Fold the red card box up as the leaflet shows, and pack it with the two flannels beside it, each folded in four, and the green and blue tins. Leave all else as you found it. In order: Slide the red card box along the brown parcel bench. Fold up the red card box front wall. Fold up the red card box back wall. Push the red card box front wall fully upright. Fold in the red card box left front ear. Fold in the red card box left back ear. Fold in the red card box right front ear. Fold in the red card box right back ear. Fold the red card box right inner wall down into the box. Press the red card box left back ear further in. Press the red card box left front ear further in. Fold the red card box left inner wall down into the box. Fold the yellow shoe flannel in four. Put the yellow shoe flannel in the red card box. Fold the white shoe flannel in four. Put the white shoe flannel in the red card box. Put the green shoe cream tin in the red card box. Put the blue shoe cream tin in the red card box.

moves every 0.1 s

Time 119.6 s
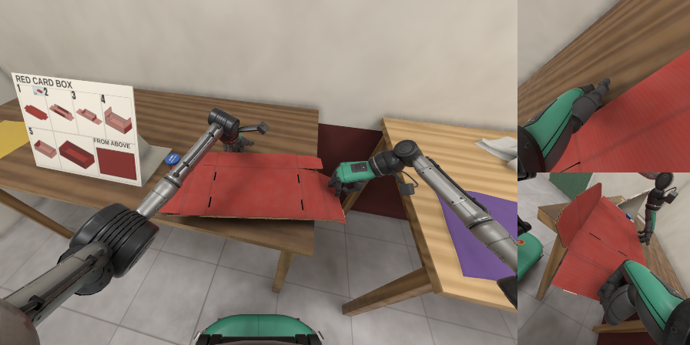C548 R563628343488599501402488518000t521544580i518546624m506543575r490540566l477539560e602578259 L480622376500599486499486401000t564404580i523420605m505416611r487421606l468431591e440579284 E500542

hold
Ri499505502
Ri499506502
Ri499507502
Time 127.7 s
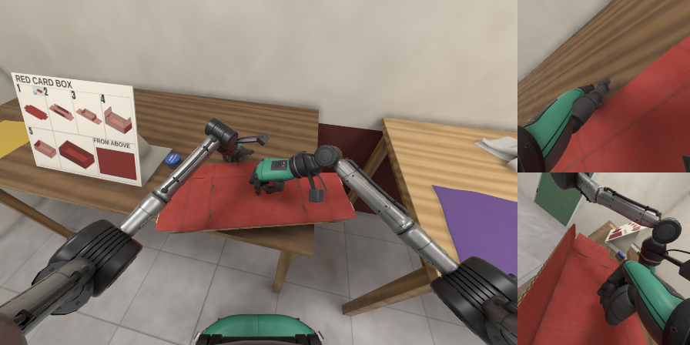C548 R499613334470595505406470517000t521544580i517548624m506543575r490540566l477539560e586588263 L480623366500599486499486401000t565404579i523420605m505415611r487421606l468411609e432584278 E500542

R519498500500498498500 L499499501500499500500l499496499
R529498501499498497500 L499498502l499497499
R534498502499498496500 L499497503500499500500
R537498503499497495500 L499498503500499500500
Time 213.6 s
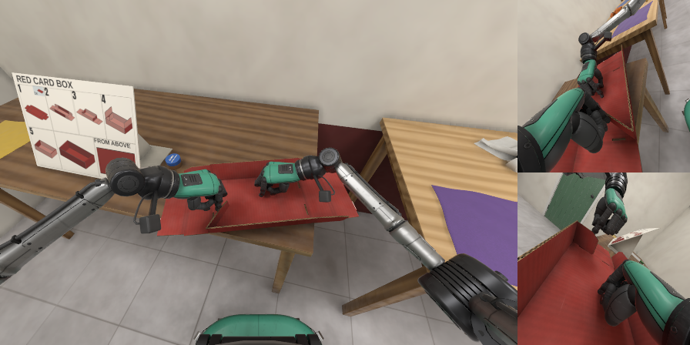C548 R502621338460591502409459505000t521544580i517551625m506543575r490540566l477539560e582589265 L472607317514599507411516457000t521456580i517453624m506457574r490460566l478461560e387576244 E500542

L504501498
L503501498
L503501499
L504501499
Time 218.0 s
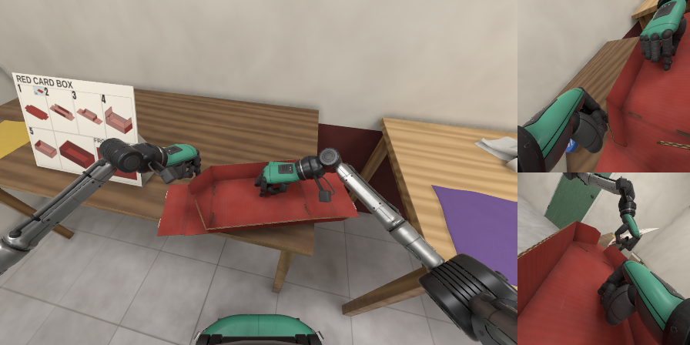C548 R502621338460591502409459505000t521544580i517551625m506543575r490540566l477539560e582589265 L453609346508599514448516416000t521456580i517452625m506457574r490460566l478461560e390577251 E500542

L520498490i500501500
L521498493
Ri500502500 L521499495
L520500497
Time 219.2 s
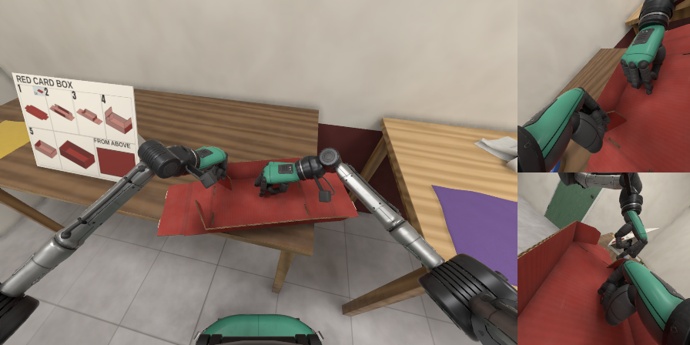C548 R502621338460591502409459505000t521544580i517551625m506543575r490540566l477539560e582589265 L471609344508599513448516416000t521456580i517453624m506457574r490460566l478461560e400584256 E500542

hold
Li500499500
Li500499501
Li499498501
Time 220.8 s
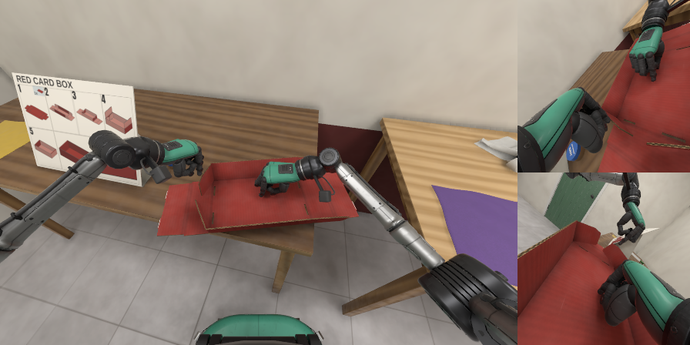C548 R502621338460591502409459505000t521544580i517551625m506543575r490540566l477539560e582589265 L456600342510598514440518422000t521456580i518453624m506457574r490460566l478461560e388575250 E500542

L500491498500504500500
L500497500
hold
Li500499500
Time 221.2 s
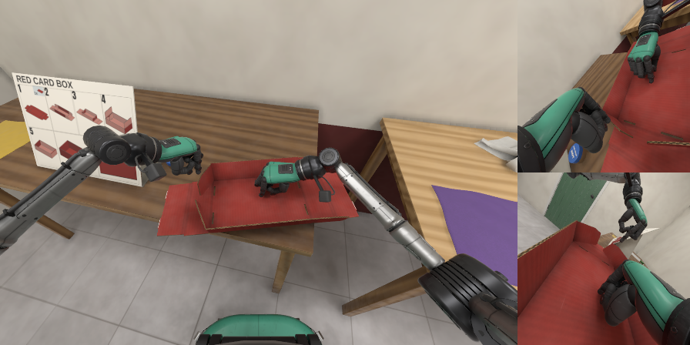C548 R502621338460591502409459505000t521544580i517551625m506543575r490540566l477539560e582589265 L456598341511598514438518424000t521456580i517453624m506457574r490460566l478461560e387573250 E500542

R500509498 L501501501
R500498498 L503501500500503499500
R500485497499500497500 L506501498501507498500
R500472498500501497500i499502500 L509500497502509498500i499498501
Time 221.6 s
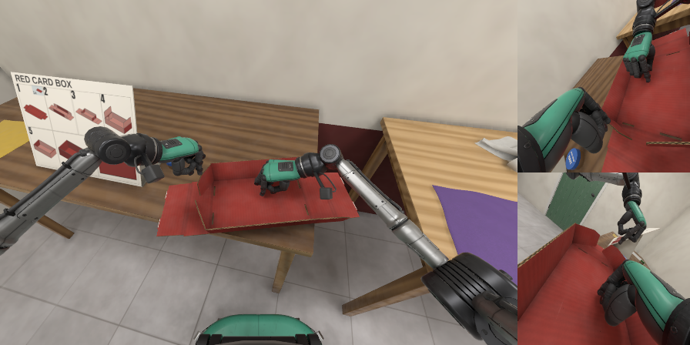C548 R502617337462593502408462506000t521544580i517548625m506543575r490540566l477539560e583588265 L458599340513598514433519428000t521456580i518454624m506457574r490460566l478461560e387573250 E500542

R503467496500502497500i500501500 L512500496502510498500
R510469494500502496500 L515501495502511497500
R519472493499503494500 L518502496502511497500
R531474490499503494500i500502501 L521502496503512497500
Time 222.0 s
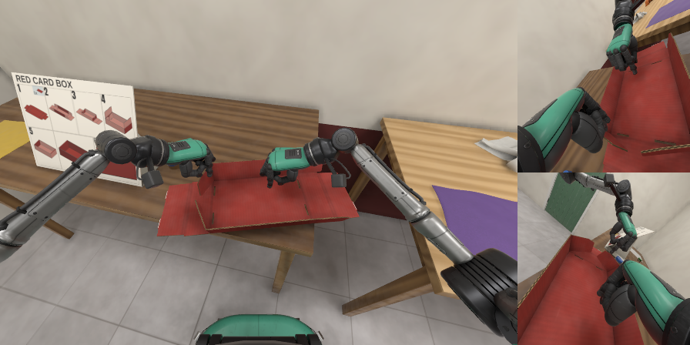C548 R507605335468595503406468509000t521544580i518546624m506543575r490540566l477539560e589584266 L464599339518597514424523439000t521456580i517452624m506457574r490460566l478461560e389575251 E500542

R541476486499503494500 L524502496503513497500
R545483483499504493500i499502501 L528504496502513496500
R545491481499504494500 L532506496502513495500
R544496479498504495500 L537511497502513495500
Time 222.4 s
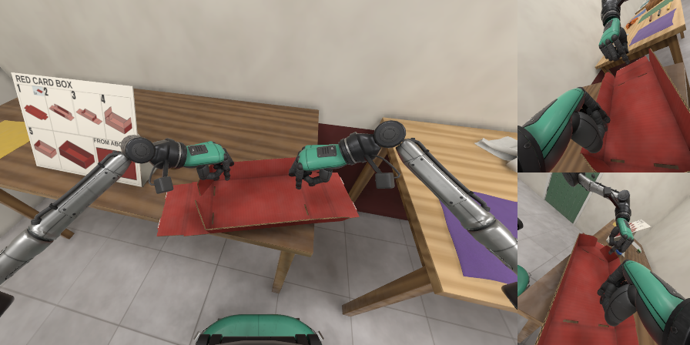C548 R526598328477597504404477515000t521544580i517548625m506543575r490540566l477539560e603578257 L476601337527595513415530456000t521456580i517452625m506457574r490460566l478461560e395579255 E500542

R542499477498504495500 L539514498502513495500
R539500475499505496500i500499500 L536516498502512496500
R534501473499505496500 L529518498502510496500
R526501472499503497500 L521521498502507497500
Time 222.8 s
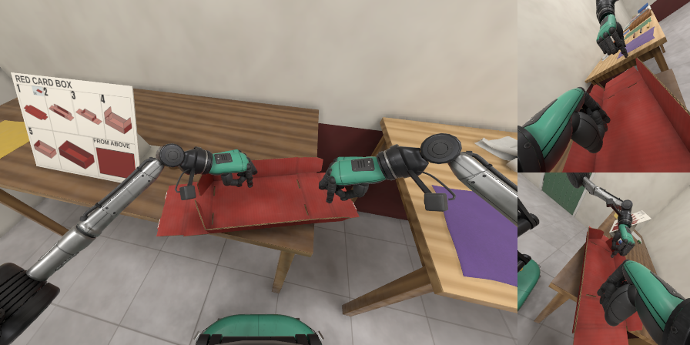C548 R544598316484599504404484523000t521544580i517547624m506543575r490540566l477539560e616568242 L493609336535593510411537473000t521456580i517452625m506457574r490460566l478461560e404585260 E500542

R518503473499502498500 L514524498
R511509475 L509525499
R507512477 L506523500
R504509486 L504515500
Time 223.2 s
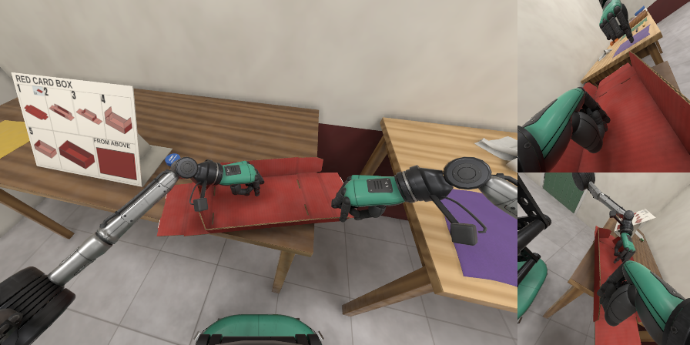C548 R549601306486599504404485524000t521544580i517547624m506543575r490540566l477539560e623559230 L496618336536593510411538475000t521456580i517452625m506457574r490460566l478461560e409588260 E500542

L501505500
hold
R500500500
hold
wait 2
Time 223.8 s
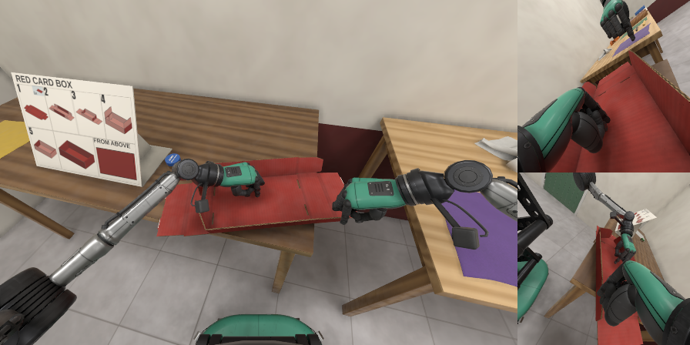C548 R549602305486599504404485524000t521544580i517547624m506543575r490540566l477539560e623558229 L497619336536593511411537475000t521456580i517452625m506457574r490460566l478461560e410589260 E500542

L500499499
hold
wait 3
L500502500
L499504500
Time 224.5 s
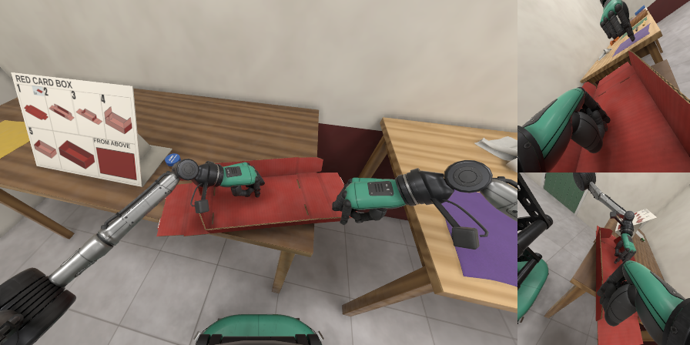C548 R549602305486599504404485524000t521544580i517547624m506543575r490540566l477539560e623558229 L497619336536593511411537475000t521456580i517452625m506457574r490460566l478461560e409589259 E500542

L499505500
L499505500
L500506500
L500506500
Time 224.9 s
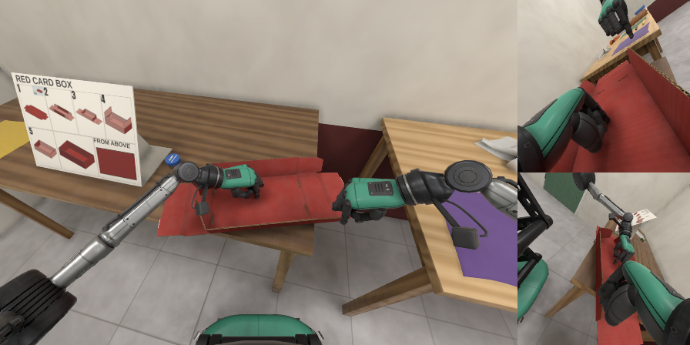C548 R549602305486599504404485524000t521544580i517547624m506543575r490540566l477539560e623558229 L497621336536593511411538475000t521456580i517453624m506457574r490460566l478461560e410589259 E500542

L500500500
hold
hold
hold
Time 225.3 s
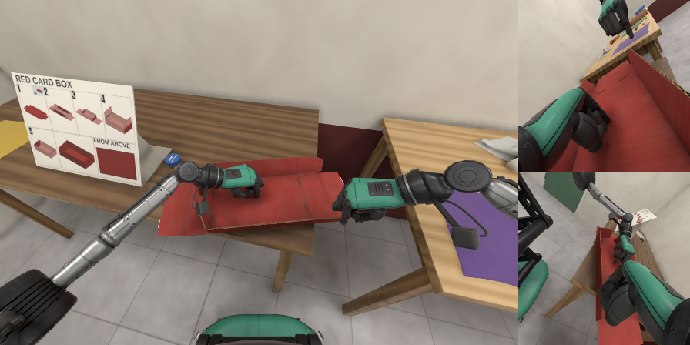C548 R549602305486599503404485524000t521544580i517547624m506543575r490540566l477539560e623558229 L497621336536593511411538475000t521456580i517452624m506457574r490460566l478461560e410589259 E500542

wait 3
L500502500
L500505500
L500506500
L500507500
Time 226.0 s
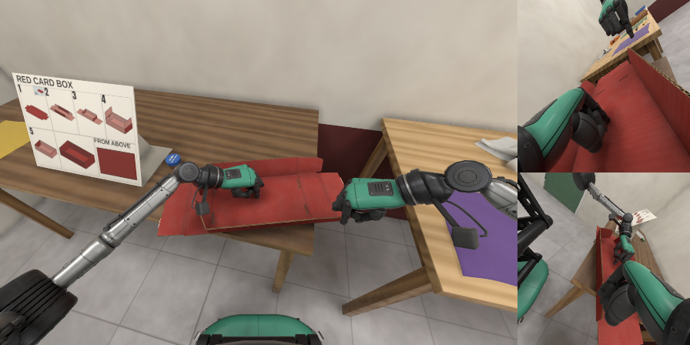C548 R549602305486599504404485524000t521544580i517547624m506543575r490540566l477539560e623558230 L497622337537592511411538475000t521456580i517452624m506457574r490460566l478461560e410589259 E500542

hold
L500508500
hold
Li500499500
hold
Li500501500
Li500500501
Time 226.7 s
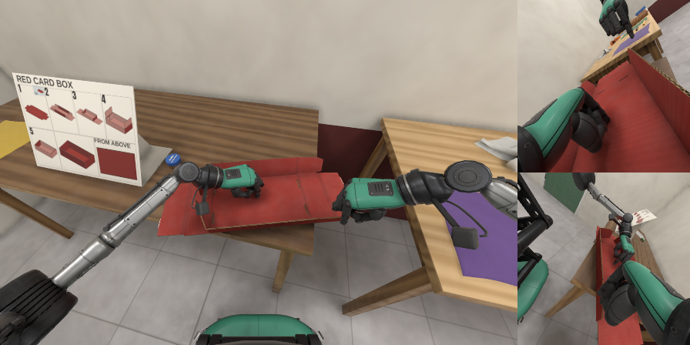C548 R549602305486599504404485524000t521544580i517547624m506543575r490540566l477539560e623558230 L497621337537592511411538475000t521456580i517452624m506457574r490460566l478461560e410589259 E500542

Li500501500
R500501501 Li500499500
R499508501
R499517501 L500508500
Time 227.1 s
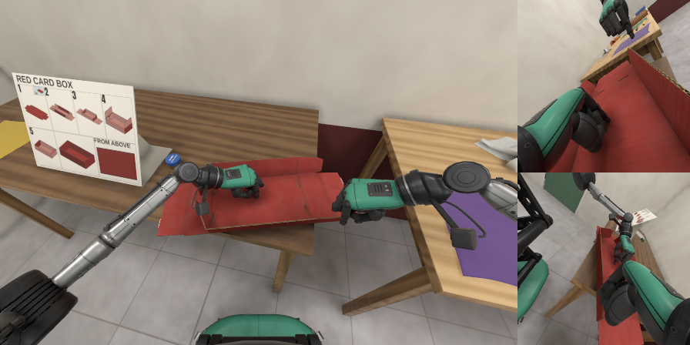C548 R549603305486599503404485524000t521544580i517547624m506543575r490540566l477539560e623559230 L497622337537592511411538475000t521456580i517453624m506457574r490460566l478461560e410590259 E500542

R499520503 Li500499500
R498518504
R498512505
R499507507
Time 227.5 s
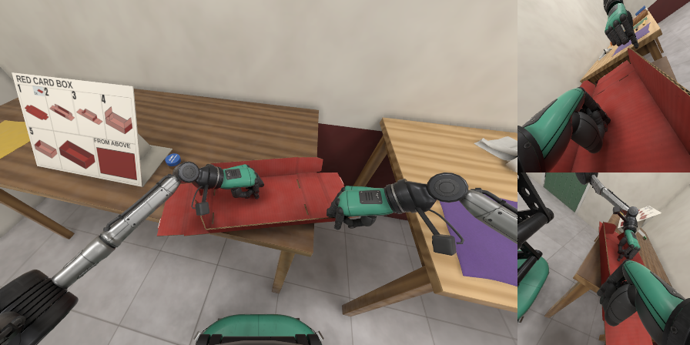C548 R548610307486599503404485524000t521544580i517547624m506543575r490540566l477539560e621563230 L497622337537592511411538475000t521456580i518453624m506457574r490460566l478461560e410590259 E500542

R499501513
R499497518
R497494521 L500508500i499498501
R494493521
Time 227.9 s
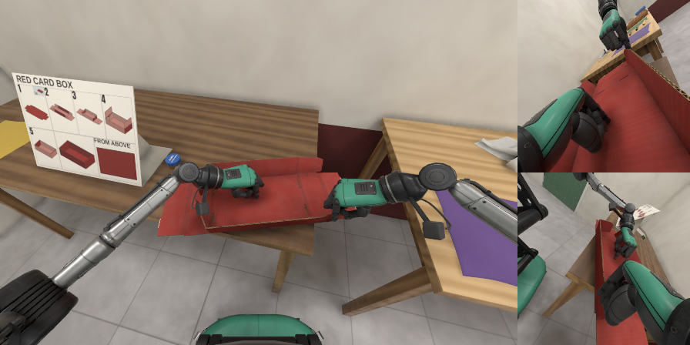C548 R548610313486599503404485524000t521544580i517546624m506543575r490540566l477539560e618568236 L497622337537592511411538475000t521456580i518453624m506457574r490460566l478461560e410590259 E500542

R489493520i500502501
R485494518 Li499497501
R482495515i499504501
R481496512
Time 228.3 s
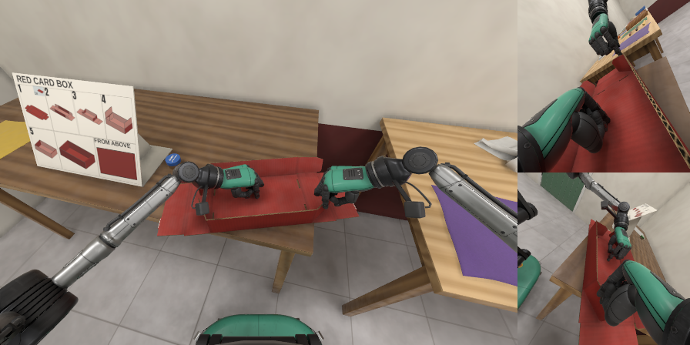C548 R542607320486599503404485524000t521544580i518544623m506543575r490540566l477539560e613573244 L497622337537592511411538475000t521456580i517453624m506457574r490460566l478461560e410589259 E500542

R480497509i499506502
R479499507
R479500505 Li499497501
R480501503i499505502
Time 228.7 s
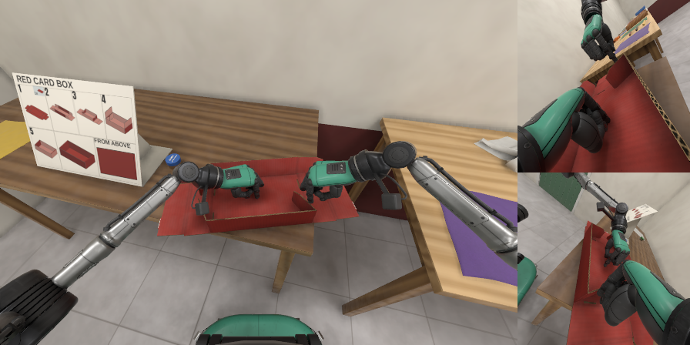C548 R534606323486599503404485524000t521544580i518547624m506543575r490540566l477539560e608577250 L496622337537592511411538475000t521456580i517452624m506457574r490460566l478461560e410590259 E500542

R482501501i499505501
R484501499
R486502498i500501500
R488502498
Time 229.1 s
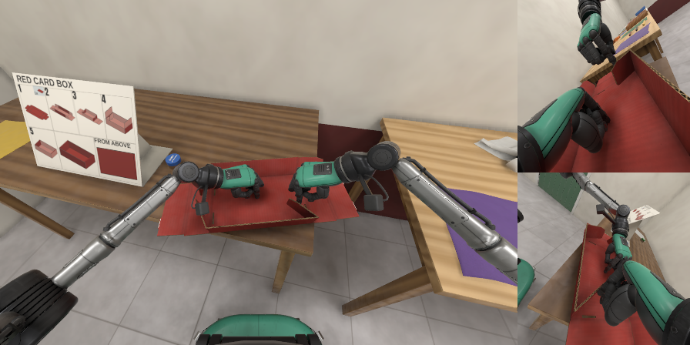C548 R526607322486599503404486524000t521544580i517547624m506543575r490540566l477539560e605579252 L497622337537592511411538475000t521456580i517452625m506457574r490460566l478461560e410590259 E500542

R493502498i499504501
R498501500
hold
Ri499505502
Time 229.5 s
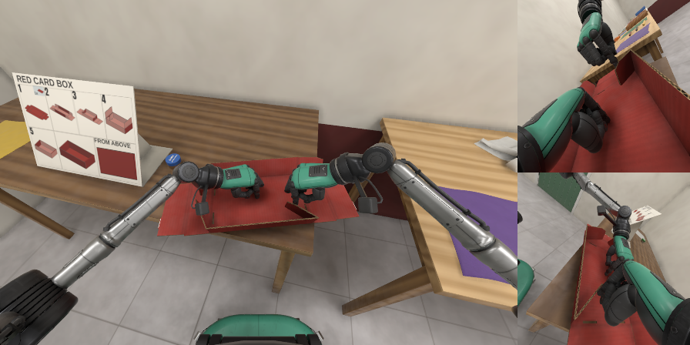C548 R524607322486599503404485524000t521544580i517547624m506543575r490540566l477539560e605580253 L497622337537592511411538475000t521456580i517452625m506457574r490460566l478461560e410590259 E500542

hold
R500501501
hold
Ri499503501
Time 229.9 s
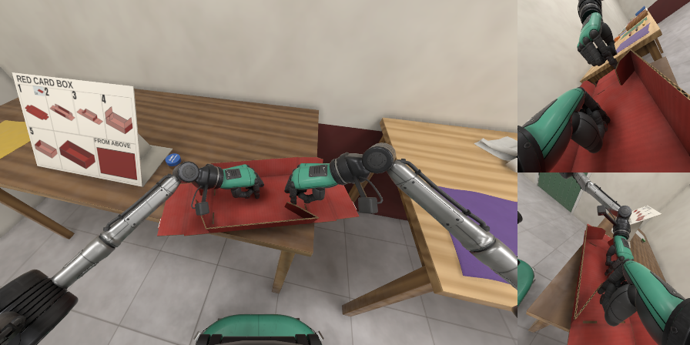C548 R524607322486599503404485524000t521544580i517552626m506543575r490540566l477539560e605580253 L497622337537592511411538475000t521456580i517452625m506457574r490460566l478461560e410590259 E500542

hold
Ri500501500
R500501502i500499500
R500501503i500499500
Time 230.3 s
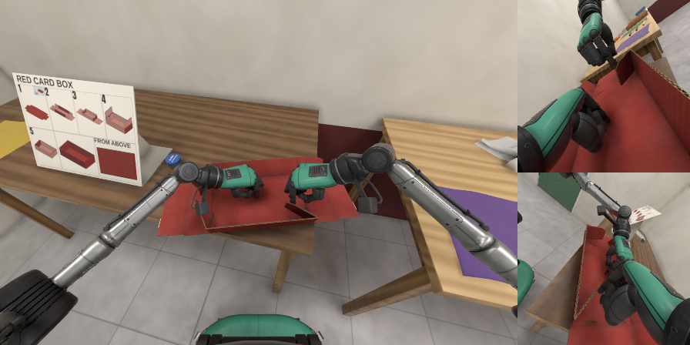C548 R524607322486599503404485524000t521544580i516553626m506543575r490540566l477539560e605580253 L497622337537592511411538475000t521456580i517452625m506457574r490460566l478461560e410589259 E500542

Ri500498499
hold
R501501501i501495498
Ri500499500
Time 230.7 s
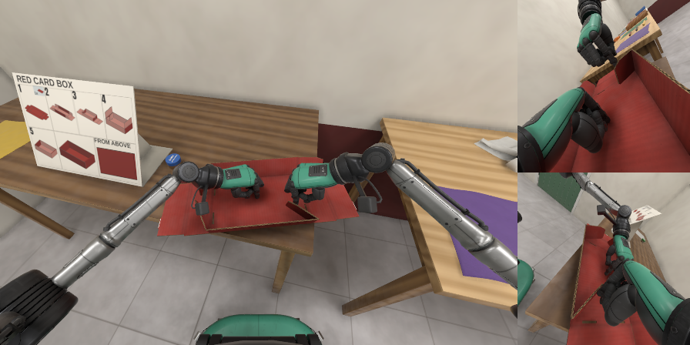C548 R524607322486599503404485524000t521544580i517546624m506543575r490540566l477539560e604580253 L497622337537592511411538475000t521456580i517452625m506457574r490460566l478461560e410590259 E500542

hold
Ri500501500
R507499504i500501500
R515498507
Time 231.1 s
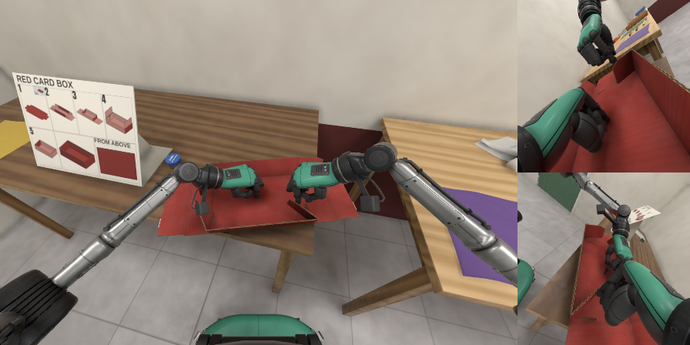C548 R526607323486599503404485524000t521543580i518545623m506543575r490540566l477539560e605579253 L497622337537592511411538475000t521456580i517452625m506457574r490460566l478461560e410590259 E500542

R522497508
R525497506
R527496503
R528494500500501500500
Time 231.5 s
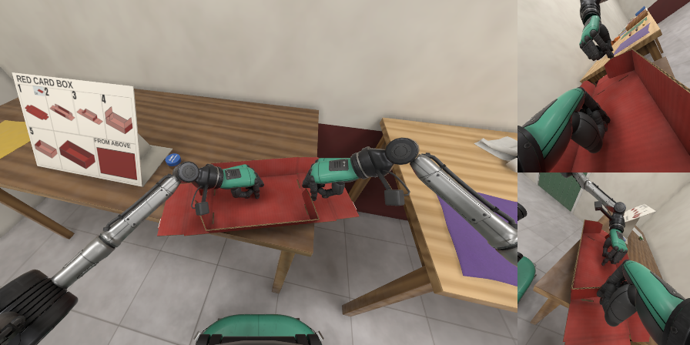C548 R537605324486599504404485524000t521543580i518545623m506543575r490540566l477539560e609576250 L497622337537592511411538475000t521456580i517452625m506457574r490460566l478461560e410590259 E500542

R523489508500503500500
R515484521500505500500
R509486531499507499500
R506492536499508499500
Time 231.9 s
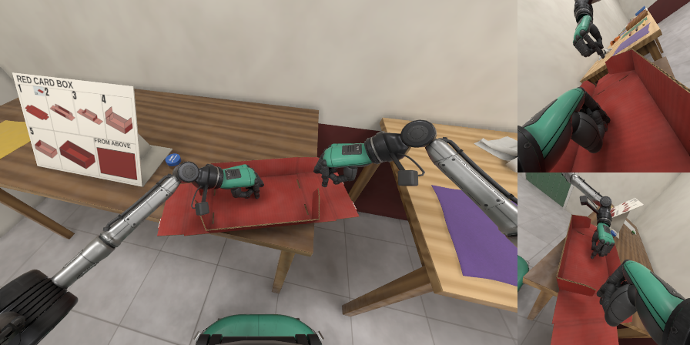C548 R543599333486599504406486532000t521543580i518545623m506543575r490540566l477539560e610573253 L497622337537592511411538475000t521456580i517452625m506457574r490460566l478461560e410589259 E500542

R505496538500509500500
R504498539501510500500
R503500540501510500500
R501501540500510500500
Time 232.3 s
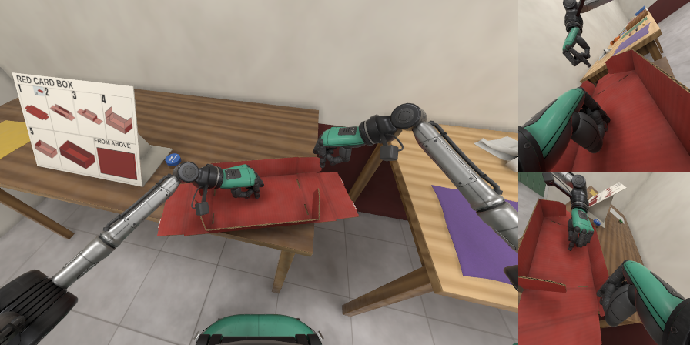C548 R545598350487599506412485545000t521543580i518545623m506543575r490540566l477539560e604574262 L496622337537592511411538475000t521456580i517452625m506457574r490460566l478461560e410589259 E500542

R498502541500510499500 L501508500
R497503543501511499500
R497505538501511500500
R497507530501511500500
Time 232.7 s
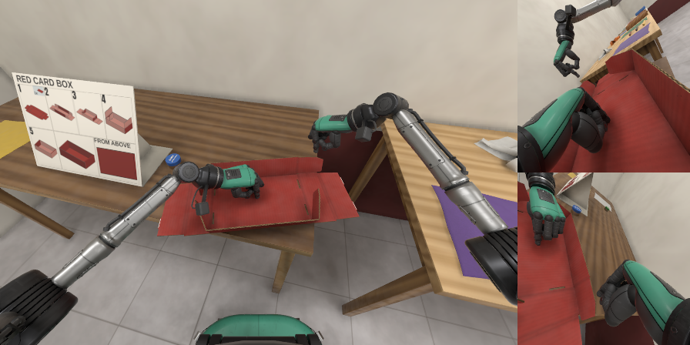C548 R543599366488599507420486558000t521543580i518545623m506543575r490540566l477539560e596574272 L497622336537592511411538475000t521456580i517452625m506457574r490460566l478461560e410589259 E500542

R498512519501508499500
R500517508
R501523502501501500500
R501526501
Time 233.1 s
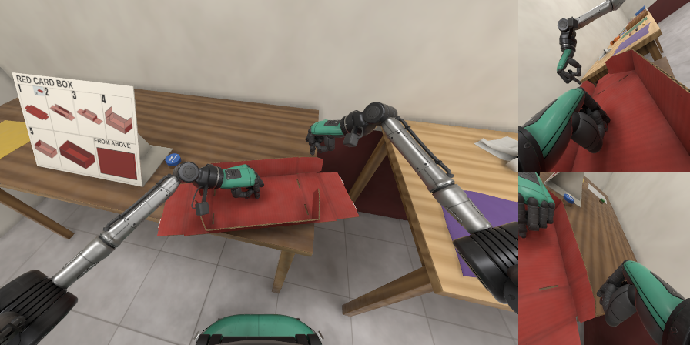C548 R543607370489599509423486562000t521543580i518545623m506543575r490540566l477539560e593575274 L497622337537592511411538475000t521456580i517452625m506457574r490460566l478461560e410589259 E500542

R500519501
R500508501
hold
hold
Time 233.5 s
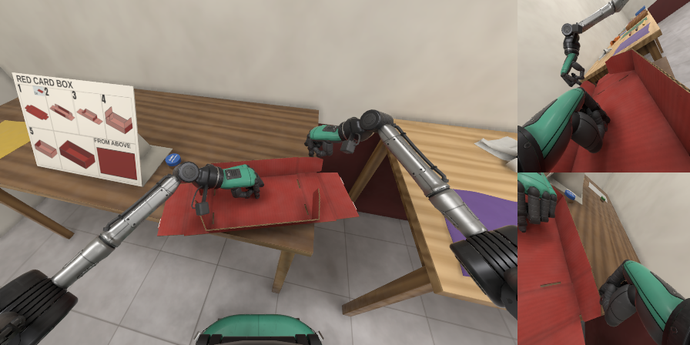C548 R543611370489599509423485562000t521543580i518545623m506543575r490540566l477539560e592577273 L497622336537592511411538475000t521456580i517452625m506457574r490460566l478461560e410589259 E500542

R502499495
R502498489
R501498485
R500498483
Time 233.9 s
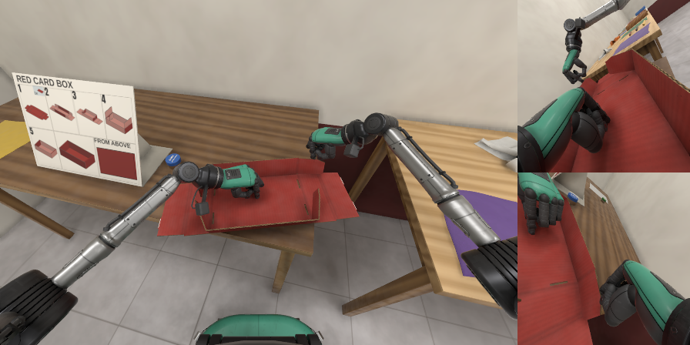C548 R544610364489599509423485562000t521543580i518545623m506543575r490540566l477539560e595577269 L497622336537592511411538475000t521456580i517452625m506457574r490460566l478461560e410589259 E500542

R497498481i499503501e513499486
R494497481
R489497482i499504501
R485498483i499504501
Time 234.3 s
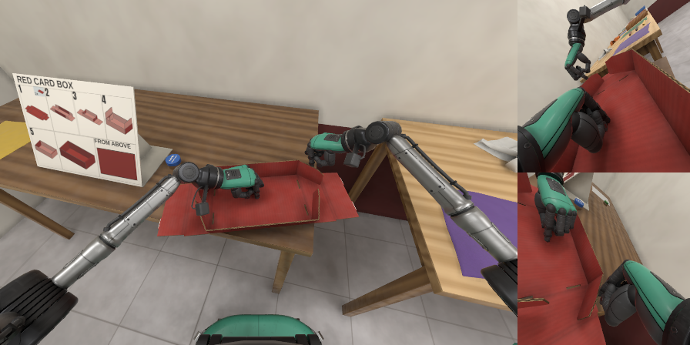C548 R540608356489599510423486563000t521544580i518546624m506543575r490540566l477539560e599578264 L496622337537592511411538475000t521456580i517452624m506457574r490460566l478461560e410590259 E500542

R481498485
R479499488
R478500491i499505502
R479500493
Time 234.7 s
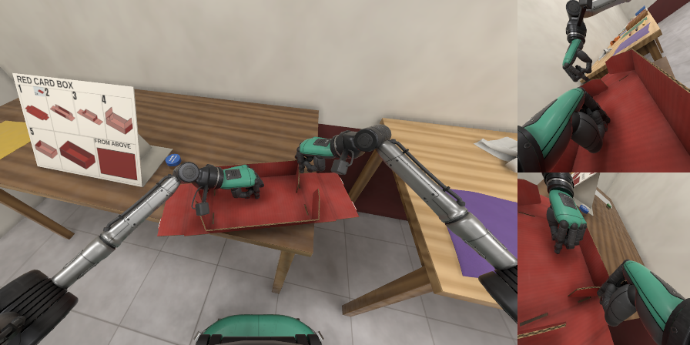C548 R532608351489599509423486563000t521544580i517548625m506543575r490540566l477539560e599579262 L497622337537592511411538475000t521456580i517452624m506457574r490460566l478461560e410590259 E500542

R480501496i499505501
R481502498
R483502501i499505501 Li499497501
R487502502i500501501
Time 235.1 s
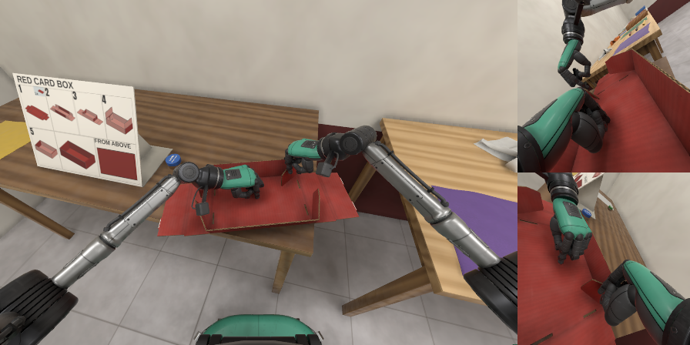C548 R524608350489599509423486563000t521544580i517552625m506543575r490540566l477539560e596581264 L497622337537592511411538475000t521456580i517452625m506457574r490460566l478461560e410590259 E500542

R492502502i500499500
hold
Ri500498500
Ri500499500
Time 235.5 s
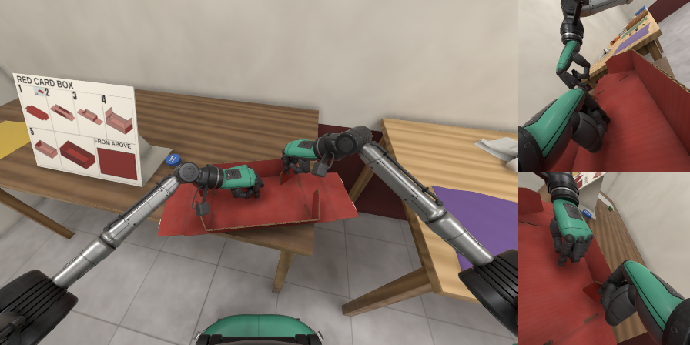C548 R523609350489599509423486563000t521544580i517550625m506543575r490540566l477539560e594582265 L497622337537592511411538475000t521456580i517452625m506457574r490460566l478461560e410590259 E500542

Ri500501500
Ri500499500
hold
hold
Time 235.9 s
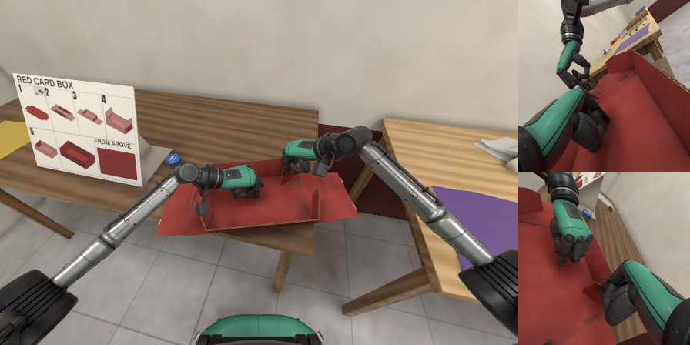C548 R523609350489599509423486563000t521544580i517547624m506543575r490540566l477539560e594582265 L497622337537592511411538475000t521456580i517452625m506457574r490460566l478461560e410590259 E500542

R510499500
R519498499
R525497501
R527496503
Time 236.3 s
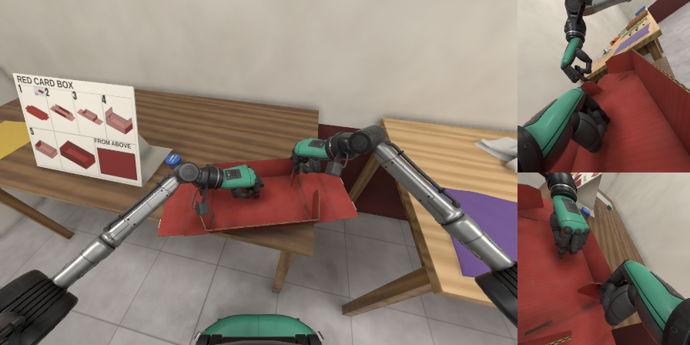C548 R529608350489599509423486563000t521544580i517548624m506543575r490540566l477539560e598580262 L497622337537592511411538475000t521456580i517452625m506457574r490460566l478461560e410590259 E500542

R526491505500498501500
R524487505501496502500
R522484499501494502500
R522484491501492503500
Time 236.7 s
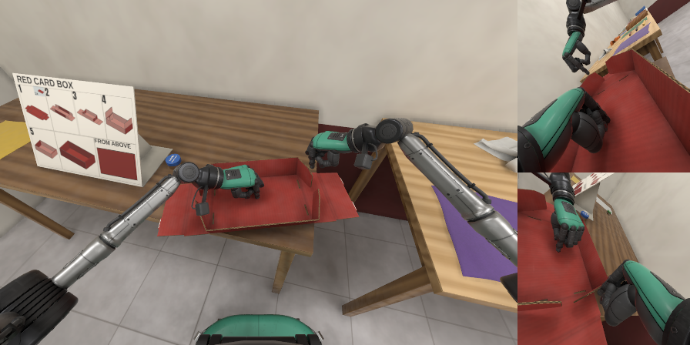C548 R541601350486598510419482557000t521544580i517548625m506543575r490540566l477539560e603576260 L497622337537592511411538475000t521456580i517452625m506457574r490460566l478461560e410590259 E500542

R527490488502491505500
R534498488503491506500
R541502489502492505500
R543503490502492505500
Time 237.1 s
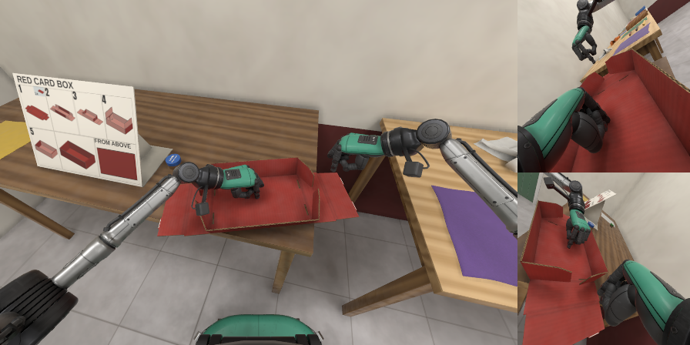C548 R556599344477596513415473545000t521544580i517548625m506543575r490540566l477539560e610573252 L497622337537592511411538475000t521456580i517452625m506457574r490460566l478461560e410590259 E500542

R541504492502492506500
R538506493502493506500
R534510494501494505500
R531515494501494504500
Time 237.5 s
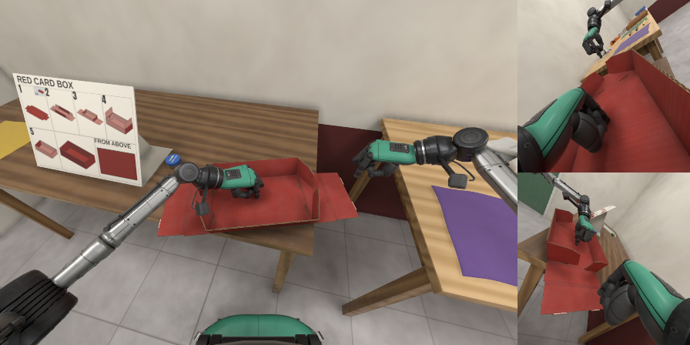C548 R571602341467593514414464535000t521544580i517548625m506543575r490540566l477539560e613573247 L497622337537592511411538475000t521456580i517452625m506457574r490460566l478461560e410590259 E500542

R528520495501495505500
R526523496501495505500
R524525497501496504500
R521525498501496503500
